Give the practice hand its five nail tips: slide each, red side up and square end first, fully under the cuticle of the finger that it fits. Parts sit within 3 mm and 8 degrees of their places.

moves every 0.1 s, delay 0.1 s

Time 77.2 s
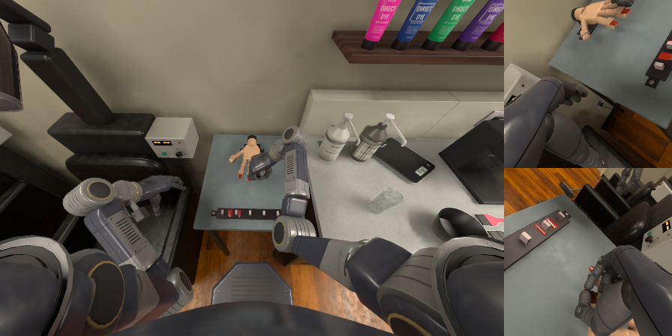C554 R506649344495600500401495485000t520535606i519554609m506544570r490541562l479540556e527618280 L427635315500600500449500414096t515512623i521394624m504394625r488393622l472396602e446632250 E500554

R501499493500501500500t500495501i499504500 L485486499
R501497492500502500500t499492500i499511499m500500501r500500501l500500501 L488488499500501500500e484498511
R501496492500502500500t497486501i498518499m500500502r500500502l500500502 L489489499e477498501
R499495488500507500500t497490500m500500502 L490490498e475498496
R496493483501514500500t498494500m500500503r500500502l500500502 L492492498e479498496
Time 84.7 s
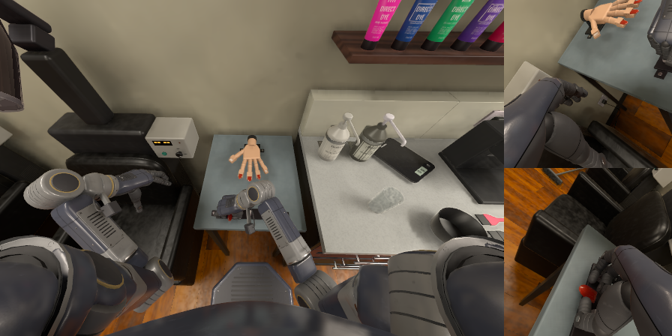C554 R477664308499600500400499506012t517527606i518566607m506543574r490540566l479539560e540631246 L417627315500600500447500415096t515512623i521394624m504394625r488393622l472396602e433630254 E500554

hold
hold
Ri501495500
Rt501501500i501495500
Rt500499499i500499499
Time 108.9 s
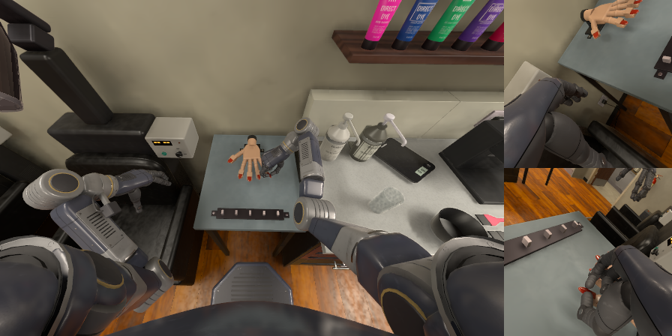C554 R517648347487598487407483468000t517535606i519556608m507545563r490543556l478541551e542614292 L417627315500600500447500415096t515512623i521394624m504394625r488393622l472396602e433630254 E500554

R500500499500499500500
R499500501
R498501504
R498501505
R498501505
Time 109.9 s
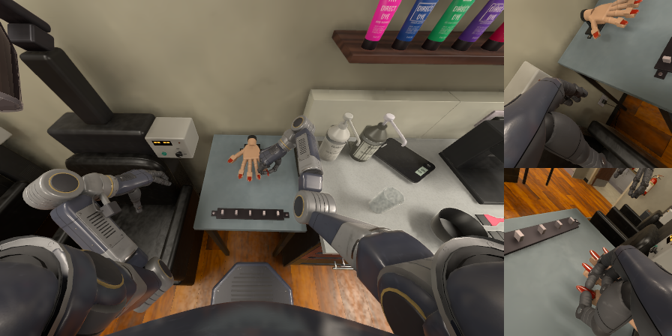C554 R515649351487598487407483467000t519535607i519555608m507545563r490543556l478541551e542610296 L417627315500600500447500415096t515512623i521394624m504394625r488393622l472396602e433630254 E500554

hold
Rt498505498i500494497
hold
hold
Rt499503499i501496498
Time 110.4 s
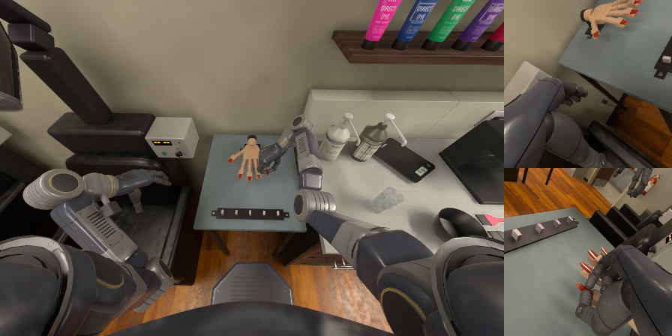C554 R515649352487598487407484467000t520536606i518556609m507545563r490543556l478541551e542610296 L417627315500600500447500415096t515512623i521394624m504394625r488393622l472396602e433630254 E500554

Rt500500499i500499500
Rt500498500i500501500
Rt500497501i500503500
Rt500496502
Ri500503500
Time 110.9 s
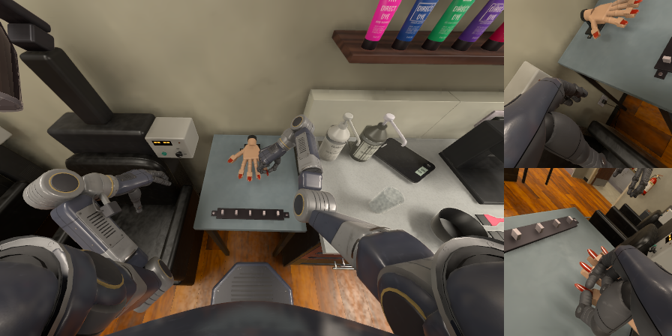C554 R515649352487598487407484467000t520536606i518557609m507545563r490543556l478541551e542610296 L417627315500600500447500415096t515512623i521394624m504394625r488393622l472396602e433630254 E500554

Rt500496501
hold
Rt500497500
hold
hold
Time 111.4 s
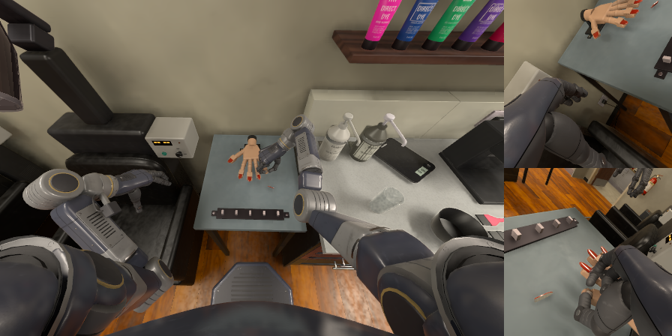C554 R515649352487598487407484467005t520532606i518560609m507545563r490543556l478541551e542610296 L417627315500600500447500415096t515512623i521394624m504394625r488393622l472396602e433630254 E500554

R501500498
R502500497501498500500
R502499494503495498500
R502499492505492496500m500500501
R501500491507489494500t499502500i499501499m500499505r500498504l501498503
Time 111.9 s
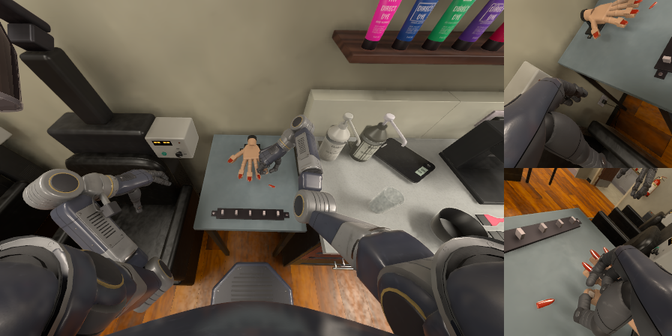C554 R516649351489599488408485463006t520531606i518560609m507545563r490543556l478541551e542611295 L417627315500600500447500415096t515512623i521394624m504394625r488393622l472396602e433630254 E500554

R500500492508487494500m500499506r500499504l500498505
R499500493507489495500t499502500m500500506r500500505
R500500495505493497500t499501500m500500506r500499505
Rm500500502r500499505l501500502
Rm500500502r500499503
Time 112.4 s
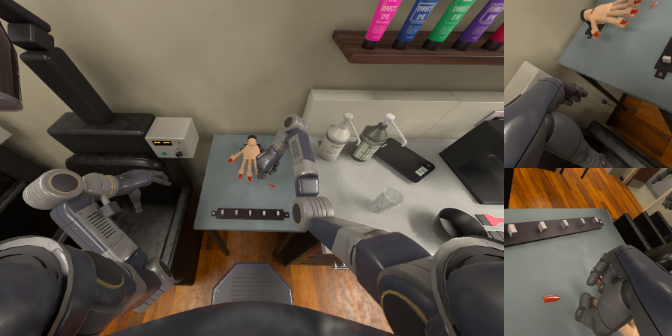C554 R516649348500600500416500445004t518533606i518561608m507544571r490541563l478539556e541613292 L417627315500600500447500415096t515512623i521394624m504394625r488393622l472396602e433630254 E500554

Rm500500502r500500502l500500502
Rl500500502
R500499499m499500502
hold
Rm500500501
R501498499l500500501
hold
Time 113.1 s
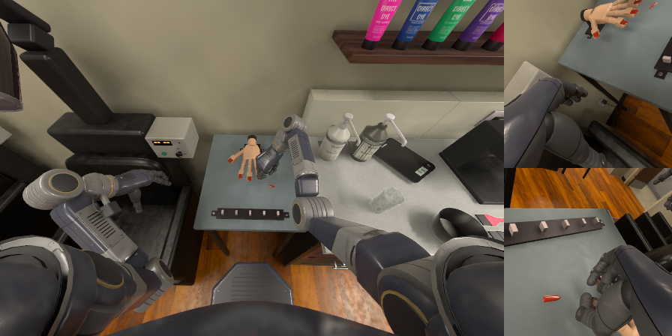C554 R516649348500600500416500445004t518533606i518561608m506543574r490540566l478539559e541613292 L417627315500600500447500415096t515512623i521394624m504394625r488393622l472396602e433630254 E500554

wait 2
Rt500504500i501495500
hold
Ri501495500
Rt499502500i500495500
Ri500495500
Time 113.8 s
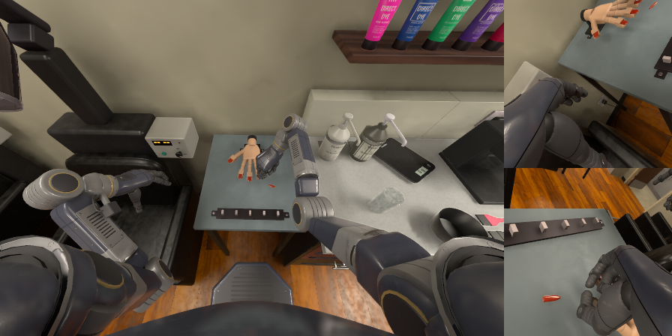C554 R516649348500600500416500445000t518537606i519556608m507543574r490540566l478539560e541613293 L417627315500600500447500415096t515512623i521394624m504394625r488393622l472396602e433630254 E500554

Rt499502500
Rt500503500
Rt500504500
Rt500500499i500498499
Rt501503498i501496498m500500498r500500498l501500498
Rt501502498m500500497r500500497l501500497
R501500498t501502499i501498498r500500498l501500498
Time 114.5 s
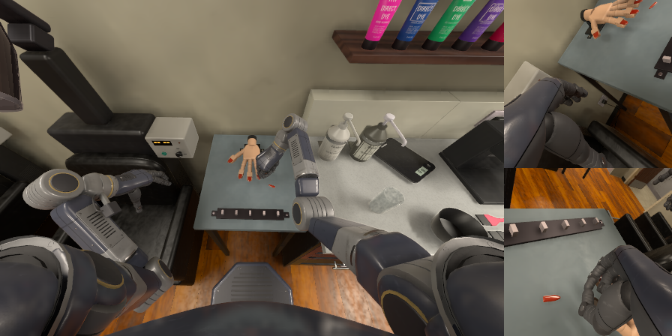C554 R516649348500600500416500445000t517540606i519551608m507543573r490540565l479539559e541613293 L417627315500600500447500415096t515512623i521394624m504394625r488393622l472396602e433630254 E500554

R501499497t500498499i499503499m499500500
R502497495500502500500t500494500i499508500m500500502r500500502l500500502
R503494494500508500500t500492502i498510501
R503490494500515500500t500494501i499508501m500500502r500500502
R503483494500523500500l500500501
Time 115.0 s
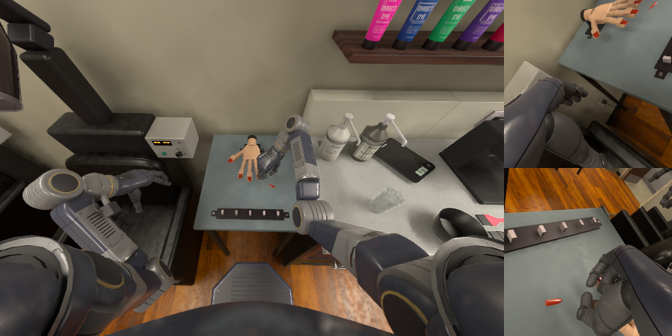C554 R517646346500600500410500456005t518533607i518561608m506543574r490540565l479539559e541616289 L417627315500600500447500415096t515512623i521394624m504394625r488393622l472396602e433630254 E500554

R502478495500530500500
R502476496500534500500
R503475497500535500500
R504476498500536500500
R505480498500536500500
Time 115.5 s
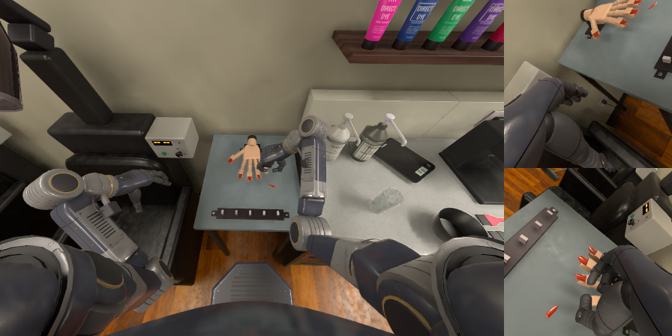C554 R518635345500600500401500510006t518532607i518562608m506543574r490540566l479539560e539621281 L417627315500600500447500415096t515512623i521394624m504394625r488393622l472396602e433630254 E500554

R507489497500536500500
R507499497500536500500
R507511498500536500500
R505519499500536500500
R504523499501536500500
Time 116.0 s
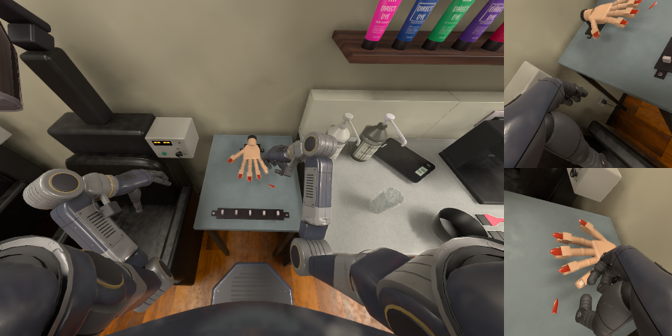C554 R521634344500600500430500571006t518532607i518562608m506543574r490540566l479539560e539627268 L417627315500600500447500415096t515512623i521394624m504394625r488393622l472396602e433630254 E500554

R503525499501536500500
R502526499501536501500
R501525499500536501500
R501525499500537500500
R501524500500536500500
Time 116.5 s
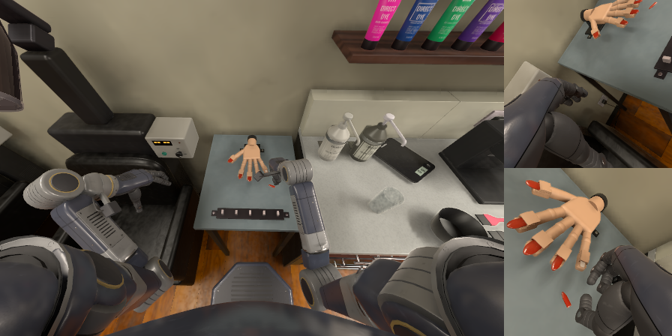C554 R522648344500600501491499600006t518532607i518562608m506543574r490540566l479539560e544631251 L417627315500600500447500415096t515512623i521394624m504394625r488393622l472396602e433630254 E500554

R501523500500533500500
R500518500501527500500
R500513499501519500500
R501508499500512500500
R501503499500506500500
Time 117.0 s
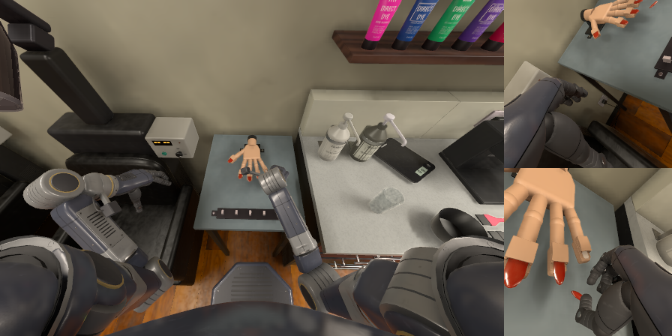C554 R522658344501600501539498592006t518532607i518562608m506543574r490540566l479539560e544631250 L417627315500600500447500415096t515512623i521394624m504394625r488393622l472396602e433630254 E500554

hold
hold
R506498498
R513497498500499500500
R522497497
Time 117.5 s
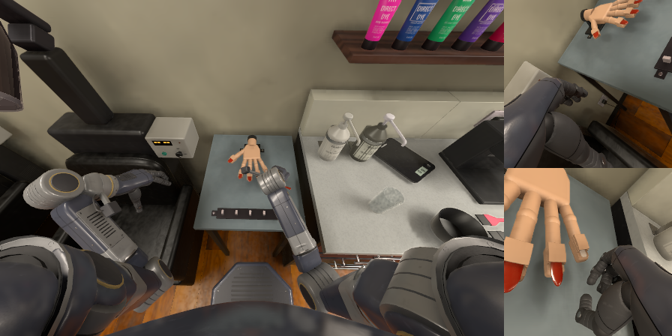C554 R524658344501600501542499591006t518532607i518562608m506543574r490540566l479539560e543631250 L417627315500600500447500415096t515512623i521394624m504394625r488393622l472396602e433630254 E500554

R528497495500498501500
R531498495499498501500
R529499496500498500500
R521501497
R513503497500499500500
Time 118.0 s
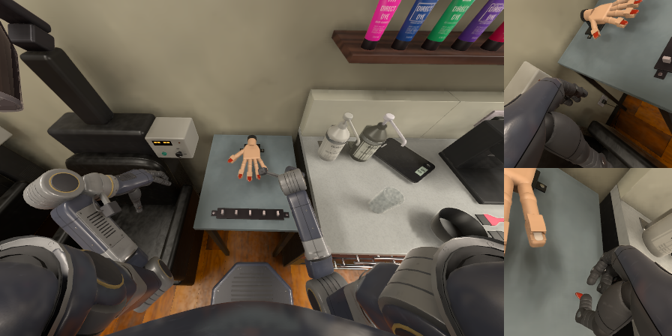C554 R539658342500600501539499592006t518532607i518562608m506543574r490540566l479539560e548632245 L417627315500600500447500415096t515512623i521394624m504394625r488393622l472396602e433630254 E500554

R507502498
hold
hold
hold
R500502499500501500500
R500506499
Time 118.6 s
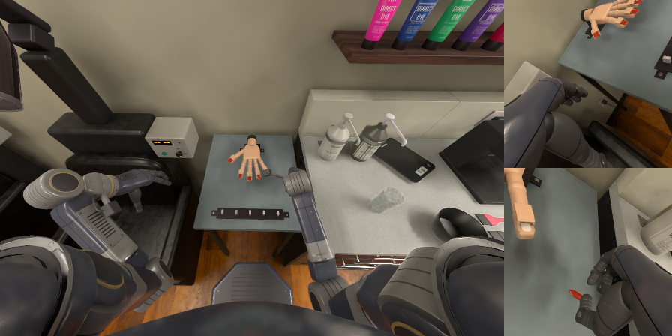C554 R540658342500600501538499592006t518532607i518562608m506543574r490540566l479539560e549632244 L417627315500600500447500415096t515512623i521394624m504394625r488393622l472396602e433630254 E500554

R499510499500502500500
R499513499500502500500
R500513499500502500500
R501511499
R501507499
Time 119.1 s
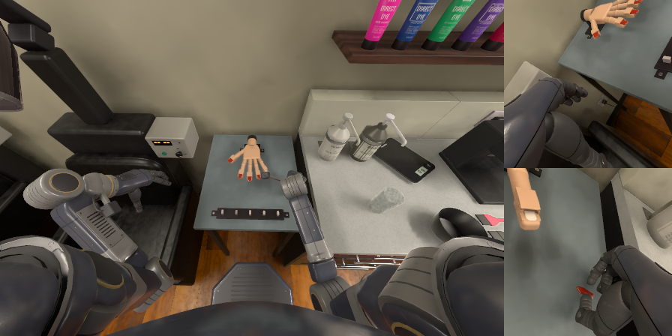C554 R540665342500600501541499591006t518532607i518562608m506543574r490540566l479539560e550632243 L417627315500600500447500415096t515512623i521394624m504394625r488393622l472396602e433630254 E500554

R501503499
hold
hold
Rt500505500i500495500
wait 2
Ri501495500
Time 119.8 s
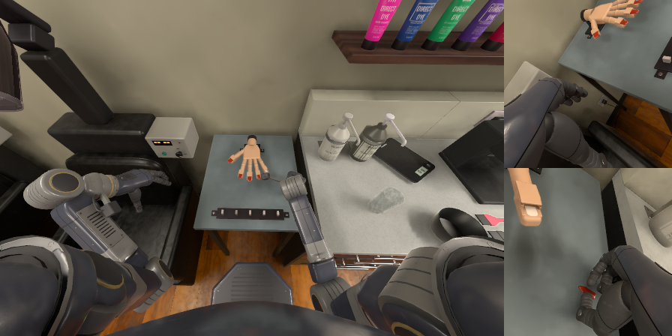C554 R540666342500600501542499591001t518535606i518558608m506543574r490540566l479539560e550632243 L417627315500600500447500415096t515512623i521394624m504394625r488393622l472396602e433630254 E500554

Rt500501500
Rt500498499i500499499
Rt500501498i500498498m500500498r500500498l500500498
Rt501503497i501497498m500500497r500500497l501500497
Rm500500497
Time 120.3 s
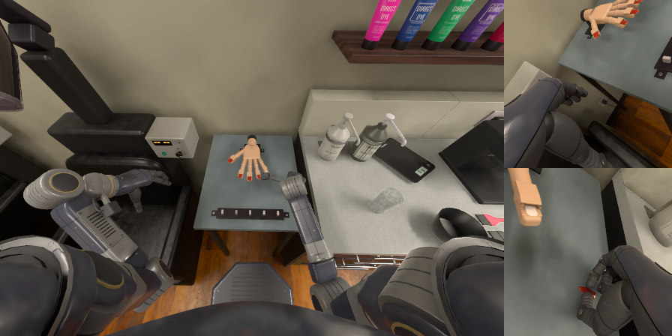C554 R540666342500600501542499591000t517535606i519556607m506543573r490540565l479539559e550632243 L417627315500600500447500415096t515512623i521394624m504394625r488393622l472396602e433630254 E500554

R500499499t501505498i501496499m500500497r500500497l501501497
R500496499i500496499m500500497r500500497
R500492499m500500497r500500497l500500498
R500489499t500505498i500495498m500500497r500500497l500500498
R500488499m500500497l500500498
